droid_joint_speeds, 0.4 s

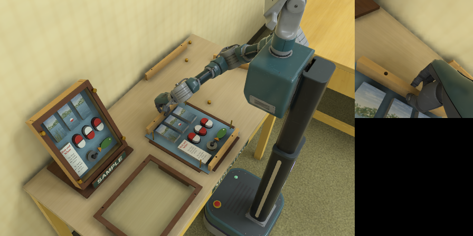R joints 48 8 -84 92 12 -86 83, 482 134 47, 0 0 -100, 100 -2 0, 3, tips 15 33 124, 16 57 125, 6 45 63, -10 42 56, -22 41 51. Torso joints 776. Base. Camera -206 972 1326, 37 -52 -77, -81 -58 0

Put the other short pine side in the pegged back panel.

[0.00, 0.00, 0.00, -0.01, 0.00, 0.01, 0.00, 0.95, -0.003, -0.033, 0.008, -0.005, 0.035, 0.011, 0.000, 0.000, 0.000, 0.000, 0.000, 0.000, 0.000, 0.000, 0.000, 0.000, 0.000, 0.000, 0.000]
